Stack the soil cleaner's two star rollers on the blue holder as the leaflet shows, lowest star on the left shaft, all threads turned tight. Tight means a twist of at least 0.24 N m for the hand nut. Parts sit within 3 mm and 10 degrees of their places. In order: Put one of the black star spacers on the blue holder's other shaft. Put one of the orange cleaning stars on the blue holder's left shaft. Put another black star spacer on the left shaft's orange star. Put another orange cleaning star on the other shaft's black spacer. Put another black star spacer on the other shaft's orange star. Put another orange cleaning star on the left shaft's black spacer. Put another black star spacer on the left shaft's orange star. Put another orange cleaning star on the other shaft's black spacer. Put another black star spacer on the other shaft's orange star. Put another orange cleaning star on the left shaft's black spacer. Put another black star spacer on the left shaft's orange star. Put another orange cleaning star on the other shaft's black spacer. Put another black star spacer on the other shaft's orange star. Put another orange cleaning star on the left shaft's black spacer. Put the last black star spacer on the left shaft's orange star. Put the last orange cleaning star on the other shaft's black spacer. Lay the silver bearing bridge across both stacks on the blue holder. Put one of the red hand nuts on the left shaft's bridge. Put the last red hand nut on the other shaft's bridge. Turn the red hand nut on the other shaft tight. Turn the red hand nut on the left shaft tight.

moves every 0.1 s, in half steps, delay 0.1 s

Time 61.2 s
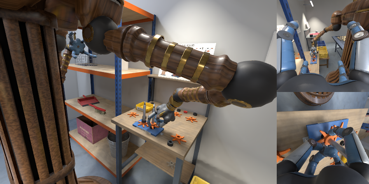C516 R533616443462588530499468595000t500522645i545497679m499542678r528501608e563517325 L398490503572496431447432449195t500610679i610500679m500390679r390500679e331580498

Rt500504497i502503500
Rt500504497m501502500
Rt500504496
Rt500503496
Rt500502496m500501500
hold
R499496498t500503496
R507480492500494500500t500503495
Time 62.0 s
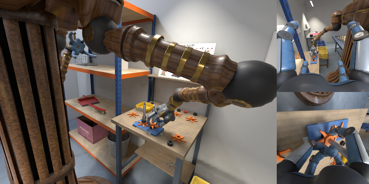C516 R533616443462588530499468595005t500523646i547499679m500547679r527501609e563517325 L398490503572496431447432449195t500610679i610500679m500390679r390500679e331580498

R519466484500488500500
R538470468501474497500t500504495
R551484455501460497500t500504496
R552498452500452500500t500504495e513480518
R543508452500448500500t500503496e516482523
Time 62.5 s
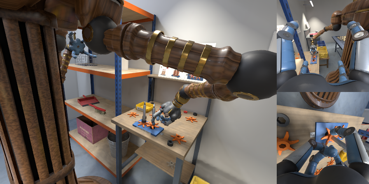C516 R541611436458588522480467592005t500523646i547499679m500547679r527501609e564511323 L398490503572496431447433449195t500610679i610500679m500390679r390500679e331580498

R536512456499448498500t500502496
R533512455498450496500
R531512454500450496500t500503495
R529514455501450497500t500504494
R528514457499452498500t500504495e515490531
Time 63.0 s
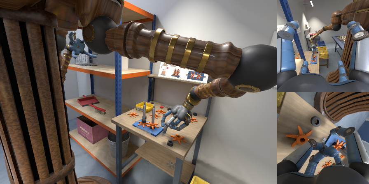C516 R553614422454589500436467569005t500522646i547500679m500547679r528501609e567508329 L398490503573496431447432449195t500610679i610500679m500390679r390500679e331580498

R525512461499456498500t500504496e515486531
R518508469499464498500t500503496
R511506477499474498500t500504495
R505502487499486498500t500503495
R502500495
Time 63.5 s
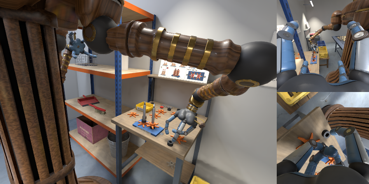C516 R559617413457589484416467544005t500523646i547499679m500547679r527501609e569506333 L398490503572496431447432449195t500610679i610500679m500390679r390500679e331580497

hold
Rt500503495
R496502500
R490518498
R487534495t500504496
